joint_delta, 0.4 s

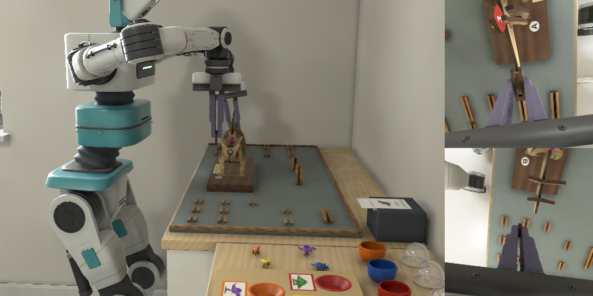R joints 107 47 -95 116 -77 92 -26, 395 -184 202, 0 -1 -100, 100 7 0, 5. L joints 117 69 -121 129 -95 76 -28, 391 292 130, 17 1 -99, -98 -7 -17, 18. Torso joints 361. Base. Camera 613 -1636 466, -13 97 -20, 99 14 1

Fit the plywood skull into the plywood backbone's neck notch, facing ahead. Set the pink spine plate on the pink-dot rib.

R510330526397532502570495 L499501499500499499499482 B500500500
